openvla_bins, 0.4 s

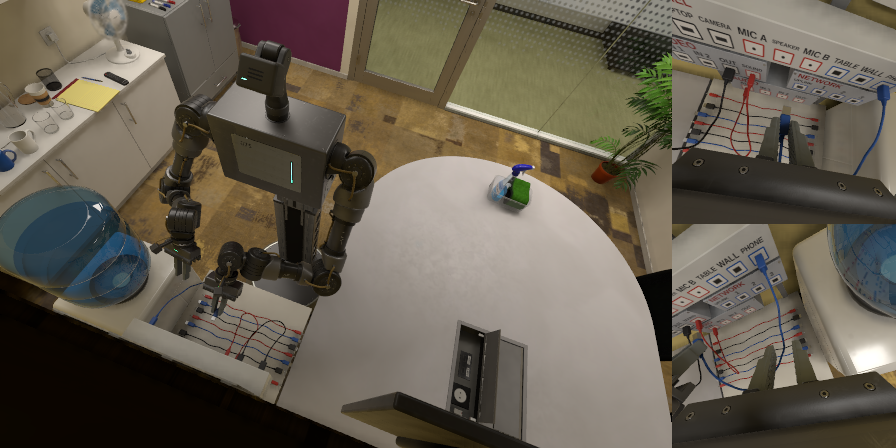R -520 169 1073, -22 87 44, -89 -37 28, 23. L -389 282 1042, -33 88 34, -93 -36 5, 13. Base. Camera 2128, 11 -52 -85

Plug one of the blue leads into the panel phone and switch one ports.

136 116 187 129 173 138 54 74 135 148 120 126 141 0 128 128 128
